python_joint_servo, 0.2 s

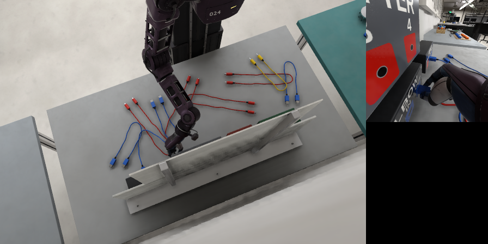R joints -4 15 -16 81 142 64 -38, 424 -293 897, 60 -4 -80, -10 -99 -2, 3, tips 11 29 104, 14 50 106, 5 38 53, -9 36 47, -18 35 43. Torso joints 922. Base. Camera 640 -324 2058, -29 9 -95, 36 93 -2
arm.servo_j([-0.061, 0.263, -0.271, 1.420, 2.474, 1.124, -0.668])
arm.gripper.move(0.003)
arm.move_thumb(0.011, 0.029, 0.104)
arm.move_index(0.014, 0.050, 0.106)
arm.move_middle(0.005, 0.038, 0.053)
arm.move_ring(-0.009, 0.036, 0.047)
arm.move_little(-0.018, 0.035, 0.043)
torso.move(0.922)
base.move(0.000, 0.000, 0.000)

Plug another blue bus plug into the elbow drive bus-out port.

arm.servo_j([-0.063, 0.264, -0.271, 1.422, 2.474, 1.124, -0.668])
arm.gripper.move(0.002)
arm.move_thumb(0.011, 0.027, 0.104)
arm.move_index(0.013, 0.052, 0.106)
arm.move_middle(0.005, 0.038, 0.052)
arm.move_ring(-0.009, 0.036, 0.046)
arm.move_little(-0.018, 0.034, 0.044)
